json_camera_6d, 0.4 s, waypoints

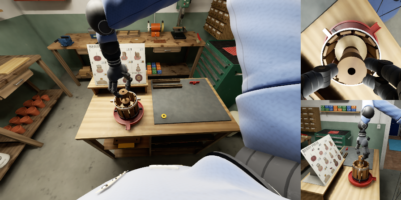R -165 -55 605, 1 65 76, -63 59 -50, 41, tips 0 -32 176, 15 32 178, -15 30 178. Base. Head -10 50. Camera 1543, 0 -64 -77
{"arm": {"position": [-0.165, -0.055, 0.605], "rotation": [0.773, 0.479, -0.417, -0.635, 0.591, -0.498], "gripper": 0.041, "thumb": [0.000, -0.032, 0.176], "index": [0.015, 0.032, 0.178], "middle": [-0.015, 0.030, 0.178]}, "base": [0.000, 0.000, 0.000], "head": [-0.182, 0.870]}

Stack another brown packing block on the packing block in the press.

{"arm": {"position": [-0.164, -0.051, 0.610], "rotation": [0.773, 0.479, -0.417, -0.635, 0.591, -0.498], "gripper": 0.026, "thumb": [0.000, -0.022, 0.173], "index": [0.015, 0.023, 0.176], "middle": [-0.015, 0.023, 0.176]}, "base": [0.000, 0.000, 0.000], "head": [-0.181, 0.870]}
